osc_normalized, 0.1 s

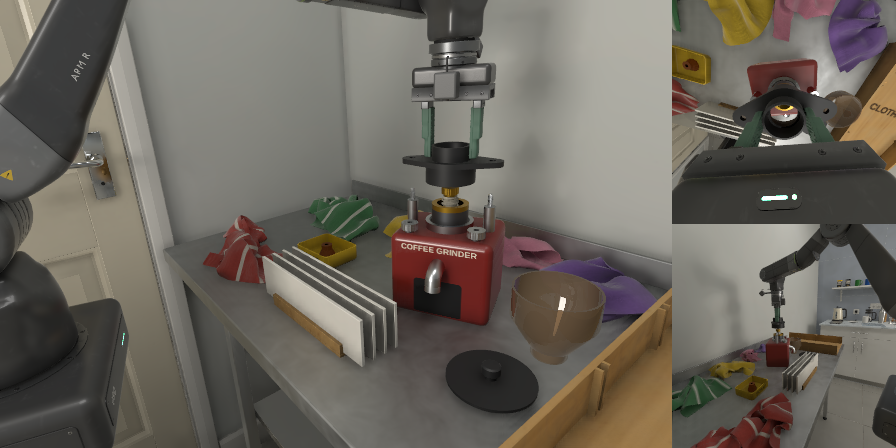R 695 -23 267, 0 0 -100, 64 -77 0, 58. Base. Camera 306 -564 396, 31 88 -35, 93 -36 -7

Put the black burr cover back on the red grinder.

[-0.003, -0.001, -0.053, 0.000, 0.000, 0.000, 0.13, 0.000, 0.000, 0.000]
